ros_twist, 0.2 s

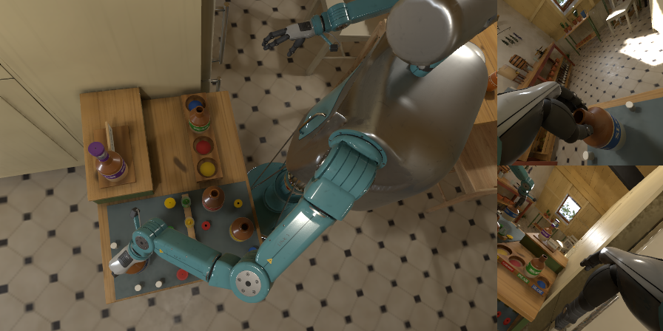R 354 -201 311, 33 34 -88, 62 63 48, 96, tips 15 -12 123, 21 106 124, 4 106 125. L 345 643 187, 0 0 -100, -25 -97 0, 25, tips 15 -26 124, 24 -65 126, 6 -66 126. Base. Camera 165 535 1194, 4 -33 -94, -83 -54 15

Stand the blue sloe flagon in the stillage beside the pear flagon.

right_twist: {linear: {x: 0.000, y: 0.000, z: 0.000}, angular: {x: 0.00, y: 0.00, z: 0.00}}
right_gripper: {position: 0.096}
right_thumb: {thumb_x: 0.000, thumb_y: 0.000, thumb_z: 0.000}
right_index: {index_x: 0.000, index_y: 0.000, index_z: 0.000}
right_middle: {middle_x: 0.000, middle_y: 0.000, middle_z: 0.000}
left_twist: {linear: {x: 0.063, y: -0.148, z: 0.119}, angular: {x: 0.01, y: -0.01, z: -0.22}}
left_gripper: {position: 0.009}
left_thumb: {thumb_x: 0.000, thumb_y: 0.000, thumb_z: 0.000}
left_index: {index_x: 0.000, index_y: 0.000, index_z: 0.000}
left_middle: {middle_x: 0.000, middle_y: 0.000, middle_z: 0.000}
cmd_vel: {linear: {x: 0.000, y: 0.000}, angular: {z: 0.00}}
